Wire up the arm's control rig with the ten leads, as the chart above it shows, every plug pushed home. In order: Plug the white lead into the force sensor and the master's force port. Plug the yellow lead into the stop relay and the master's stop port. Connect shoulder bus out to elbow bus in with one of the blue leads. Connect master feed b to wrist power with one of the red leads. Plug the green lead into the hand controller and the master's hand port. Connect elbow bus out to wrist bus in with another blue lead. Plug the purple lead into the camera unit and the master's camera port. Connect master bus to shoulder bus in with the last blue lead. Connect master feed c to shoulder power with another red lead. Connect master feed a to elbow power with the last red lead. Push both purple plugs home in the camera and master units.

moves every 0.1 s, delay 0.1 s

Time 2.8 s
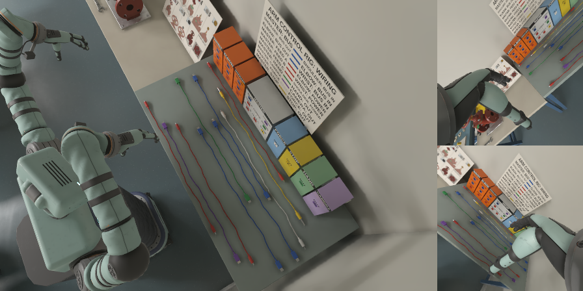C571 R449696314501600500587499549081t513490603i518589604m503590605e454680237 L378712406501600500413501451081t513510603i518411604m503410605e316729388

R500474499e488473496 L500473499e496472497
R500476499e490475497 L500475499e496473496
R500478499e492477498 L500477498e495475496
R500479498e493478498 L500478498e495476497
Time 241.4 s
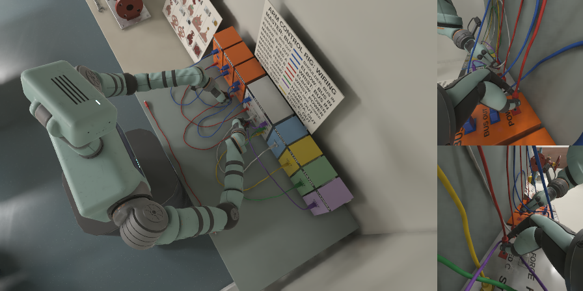C571 R538798375565566538449500586002t512529605i513549605m506538553e513747269 L519798409563570533453500588003t513473604i513452605m506463556e411761402

R506500505500504501500 L507499503500496501500
R506500504 L506498503
R505499503 L504498503
R504498503 L503499502t501495499i501506498
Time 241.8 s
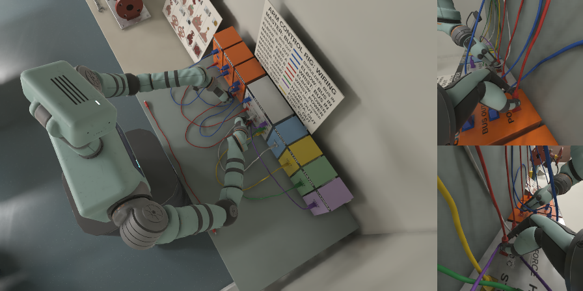C571 R541798376566566536453500588002t512529605i513549605m506538552e512748272 L522798410561571536450500586003t513473604i513452605m506463556e414760402

R503499502 L503499502t501494499i501507498
Lt501493498i501508497m500500499
R501499501 Lt500491498i501508497
Lt501490497i502510497m500500498
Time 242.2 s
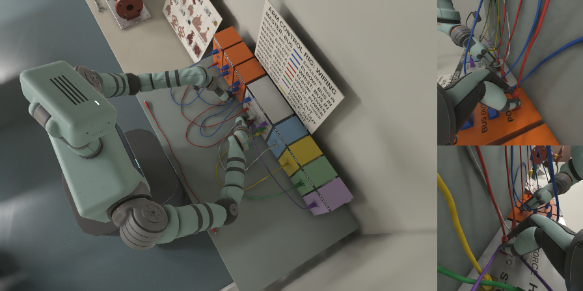C571 R542798377566566536453500588002t512529605i513549605m506538552e512747273 L522798410561571536450500586003t513473604i513452605m506462555e415760402

Lt501489497
hold
Lt500489497i501511496
hold
